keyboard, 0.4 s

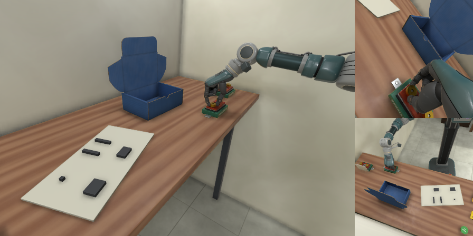R 158 296 714, 1 100 -1, -99 1 16, 8, tips 10 29 124, 17 60 125, 6 44 65, -10 41 58, -21 40 52. Base. Camera 345, 2 46 89, 100 -5 0

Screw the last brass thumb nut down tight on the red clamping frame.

> r1 e6 x8 thumb 2 -4 4 index -1 4 5 middle 0 0 -1 ring -1 2 -2 little 0 1 -1
